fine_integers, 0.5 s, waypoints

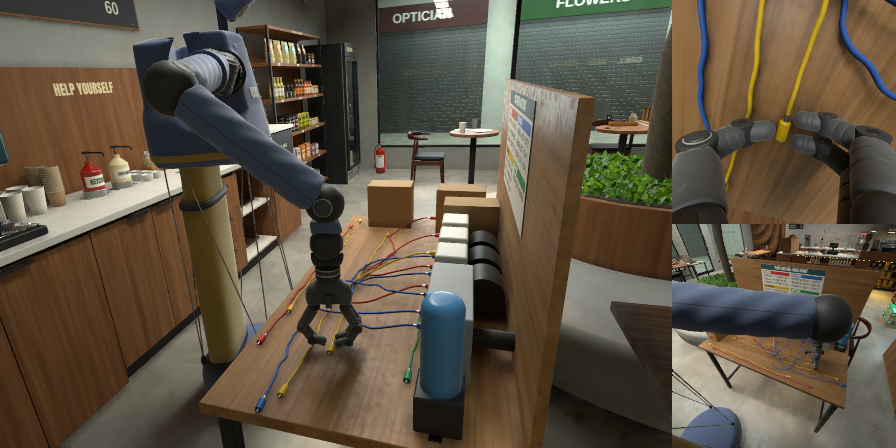R 467 -888 17, -1 -7 -100, 100 4 -2, 19, tips 0 -22 159, 15 20 160, -15 20 160. Base. Camera 543 -1743 637, -5 94 -34, 100 4 -5
46679,-88831,1737,21485,22431,-890,1898,0,-2166,15851,1517,2004,15983,-1517,1961,16001,0,0,0

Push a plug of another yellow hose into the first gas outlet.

46598,-88783,-111,21452,22418,-874,1943,0,-2189,15865,1517,2032,15998,-1517,1989,16015,6,0,2
